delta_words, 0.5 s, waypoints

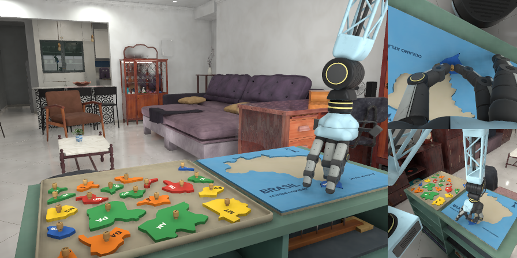R 384 288 802, -3 100 -2, -71 -3 -70, 6, tips 0 -16 175, 30 98 176, 0 13 177, -30 96 176. Base. Camera 326, 0 19 98, 100 1 0

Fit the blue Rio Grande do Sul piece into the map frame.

R right 0 open 3t500499500i500500501m500501500r500500500 B500500500
